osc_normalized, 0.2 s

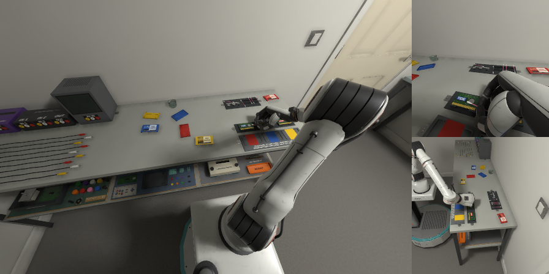R 536 -251 24, -1 61 -79, 100 1 -1, 0, tips 24 58 154, 27 75 156, 9 64 89, -15 61 79, -31 60 72. Base. Camera 16 143 636, 62 -10 -78, -16 -99 0

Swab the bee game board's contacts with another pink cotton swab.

[0.002, -0.252, -0.001, 0.000, 0.000, 0.000, 1.00, 0.003, 0.000, 0.004, 0.003, -0.001, 0.004, 0.000, 0.000, 0.000, 0.000, 0.000, 0.000, 0.000, 0.000, 0.000, 0.000, 0.000, 0.000]
